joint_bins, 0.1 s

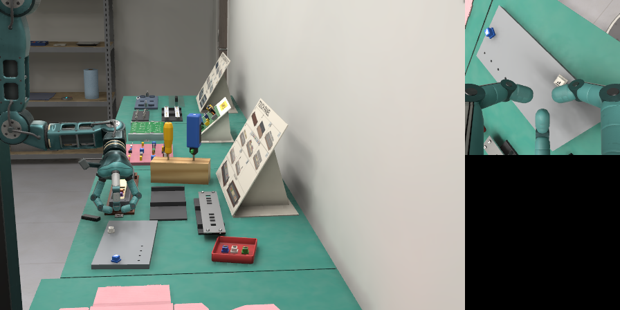R joints -24 -11 103 -70 -86 -93, 377 -59 66, 24 -44 -87, -42 76 -50, 27, tips 0 -22 137, 19 11 137, -19 11 137. Torso joints 765. Base. Camera 1130 -1434 638, -30 92 -26, 95 31 1

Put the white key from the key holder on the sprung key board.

132 126 123 127 134 134 46 128 128 128 128 128 128 128 128 128 128 128 128 128
